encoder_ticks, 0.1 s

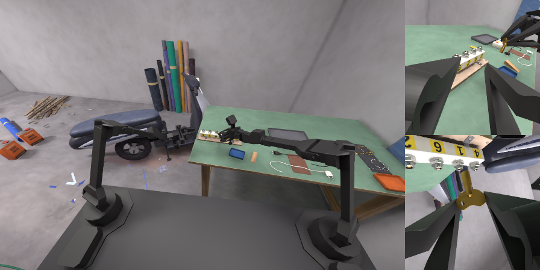R joints 43 30 88 92 1 -91, 536 -31 956, 65 61 -46, -67 74 2, 26. L joints 20 33 105 126 58 33, 538 144 947, 45 -89 -6, -89 -45 0, 26. Camera -124 10 1514, 74 8 -66, 11 -99 0
2532,2389,3046,3092,2054,1017,26,2280,2419,3245,3487,2707,2419,26

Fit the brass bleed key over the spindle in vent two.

2505,2406,3023,2910,2115,1249,23,2280,2419,3245,3487,2707,2419,26
